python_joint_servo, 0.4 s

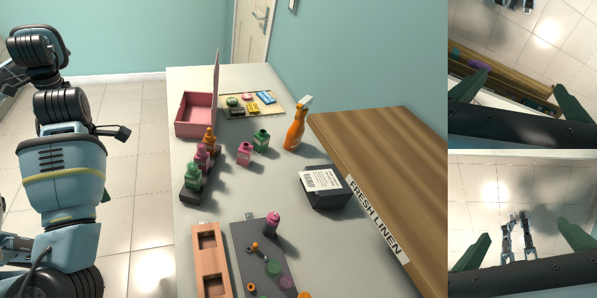R joints 120 32 -65 108 -72 116 -99, 409 -142 256, 0 0 -100, 0 -100 0, 110. L joints 127 32 -68 117 117 -109 93, 347 118 262, 0 0 -100, 0 100 0, 110. Torso joints 451. Base. Camera 506 -581 735, 33 61 -72, 90 -43 4
right.servo_j([2.090, 0.567, -1.127, 1.886, -1.263, 2.017, -1.723])
right.gripper.move(0.110)
left.servo_j([2.211, 0.557, -1.193, 2.048, 2.036, -1.906, 1.616])
left.gripper.move(0.110)
torso.move(0.451)
base.move(0.000, 0.000, 0.000)

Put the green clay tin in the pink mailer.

left.servo_j([2.211, 0.556, -1.193, 2.048, 2.035, -1.905, 1.617])
base.move(0.014, 0.072, -0.090)
